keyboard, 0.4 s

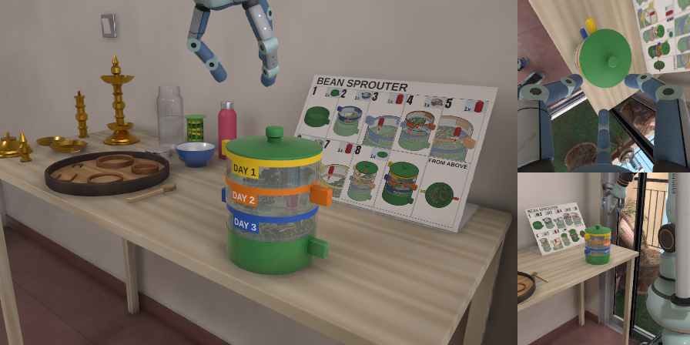R -11 29 577, 22 90 38, 98 -21 -5, 66, tips 0 -41 147, 35 20 147, -36 20 147. Base. Camera 341, 1 30 96, 100 -2 0

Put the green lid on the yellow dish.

esc
